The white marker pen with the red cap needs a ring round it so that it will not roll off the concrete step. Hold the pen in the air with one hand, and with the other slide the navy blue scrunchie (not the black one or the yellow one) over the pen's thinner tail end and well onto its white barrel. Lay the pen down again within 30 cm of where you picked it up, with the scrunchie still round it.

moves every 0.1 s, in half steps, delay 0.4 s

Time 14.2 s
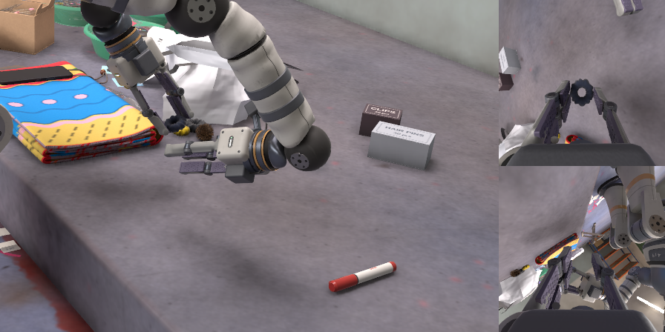C524 R488638558420532551441439446034e489569524 L479637595556583503434547441040e418544635

R498506550491526520500 L500500500
R496506527494514508500
hold
hold
R501500498
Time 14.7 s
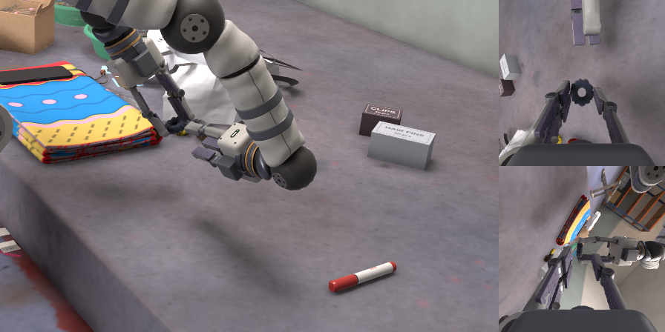C524 R494636573439516577450416478034e488573523 L479637594557582502433548443040e419545634

hold
hold
hold
R491504514
R483506527
R469510545
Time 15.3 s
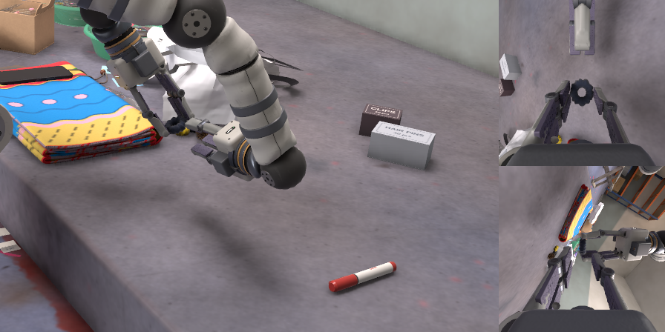C524 R494637577443516581452414484034e488572523 L479637594557582502433548443040e419545634

R464510552
R468510544
R478506532
R490504515
hold
hold
